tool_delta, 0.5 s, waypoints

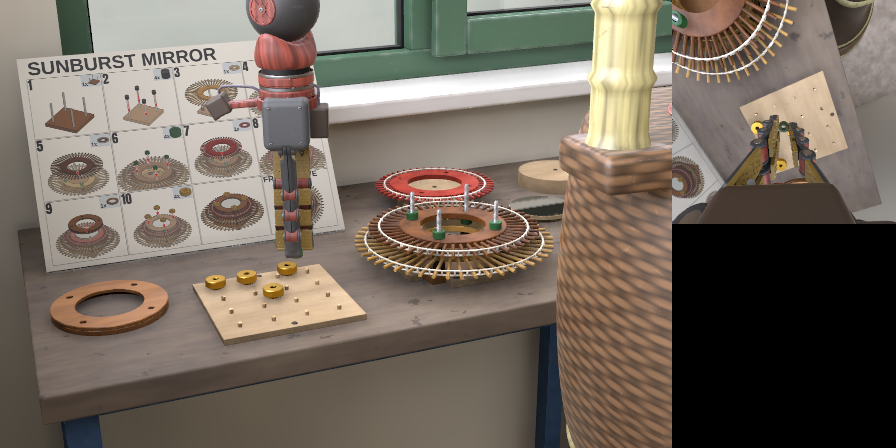R -64 397 1076, 0 100 0, -2 0 -100, 14. Camera 474, -1 33 94, 100 3 0

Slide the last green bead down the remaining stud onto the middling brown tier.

R568453438499500500495
